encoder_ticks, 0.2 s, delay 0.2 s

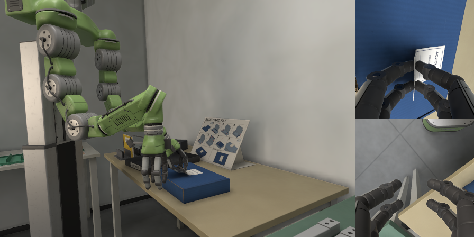R joints 16 1 21 90 121 146 15, 462 -310 141, 0 0 -100, 0 100 0, 39, tips 18 -27 146, 18 27 146, -18 27 146, -18 -27 146. L joints -39 -6 30 70 118 105 43, 486 24 87, 40 30 -87, 69 53 50, 0, tips 18 6 146, 18 -6 146, -18 -6 147, -18 6 147. Torso joints 816. Base. Camera 660 -1003 388, -17 98 -7, 98 17 -4
2233,2057,2289,3073,3426,3711,2218,39,18,-27,146,18,27,146,-18,27,146,-18,-27,146,1601,1979,2394,2848,3387,3245,2538,0,18,6,146,18,-6,146,-18,-6,147,-18,6,147,816,0,0,2048

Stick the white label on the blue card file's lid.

2233,2058,2289,3072,3426,3711,2218,39,18,-27,147,18,28,146,-18,27,146,-18,-28,146,1658,1995,2410,2838,3468,3279,2457,1,19,7,146,18,-6,146,-18,-6,147,-18,6,147,816,0,0,2048
